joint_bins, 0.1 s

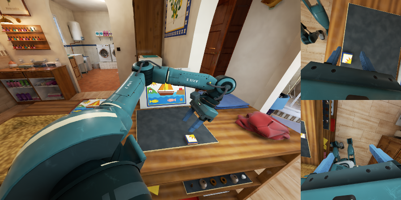R joints 162 37 -125 90 -37 106 -137, 357 -214 398, 0 0 -100, 0 -100 0, 110. L joints 108 45 -107 96 -69 110 -159, 408 267 123, -38 22 -90, 48 87 1, 58. Torso joints 350. Base. Head 57 30. Camera 79 76 443, 47 73 -50, 84 -55 0

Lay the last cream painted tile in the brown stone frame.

128 128 128 128 128 128 128 255 128 128 128 128 128 128 128 135 128 130 128 128 128 128
